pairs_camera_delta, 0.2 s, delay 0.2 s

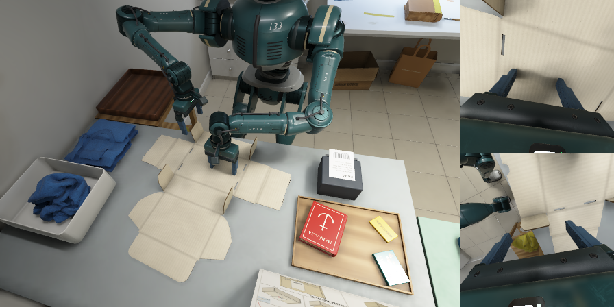R -146 -126 912, 8 62 78, -40 74 -54, 110. L -26 54 870, 4 69 72, -91 -27 30, 81. Base. Camera 734, -9 -61 -79

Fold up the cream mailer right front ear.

R: position x=+1 y=+29 z=+27 rotation rx=+0.2 ry=+0.4 rz=+0.6 | L: position x=+0 y=+9 z=+13 rotation rx=+0.6 ry=-0.8 rz=+0.3 grip=-1 | base forward=+0 left=+0 turn_left=+0.0
